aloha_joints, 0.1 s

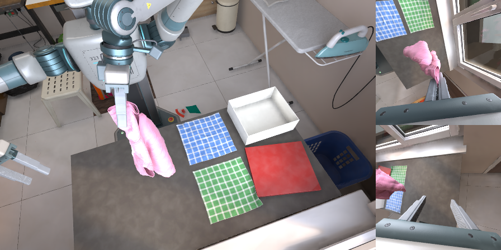R joints 107 70 -87 115 -71 80 -130, 541 -324 341, 21 36 -91, -1 -93 -37, 80. L joints 149 24 -117 93 134 -67 141, 583 44 566, 32 -27 -91, 93 -7 35, 3. Torso joints 639. Base. Camera 948 153 1048, -53 9 -85, 28 96 -7
[2.593, 0.415, -2.050, 1.630, 2.344, -1.170, 2.460, 0.02, 1.867, 1.226, -1.523, 2.013, -1.243, 1.395, -2.268, 0.62, 0.639, 0.000, 0.000, 0.000]

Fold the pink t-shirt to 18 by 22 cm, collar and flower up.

[2.618, 0.399, -2.065, 1.612, 2.370, -1.176, 2.568, 0.00, 1.867, 1.227, -1.523, 2.013, -1.243, 1.395, -2.268, 0.62, 0.639, 0.000, 0.000, 0.000]
